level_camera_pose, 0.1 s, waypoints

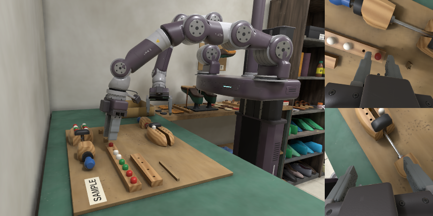R -8 211 967, 4 77 -64, -100 1 -5, 94. L -168 231 673, -15 98 -11, -59 0 81, 30. Base. Camera 298, 1 19 98, 100 -3 0
R498553492504577436400501495094 L458558418485598489441500581030 B500500500

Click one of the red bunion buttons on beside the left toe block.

L458564418485598489441500581030
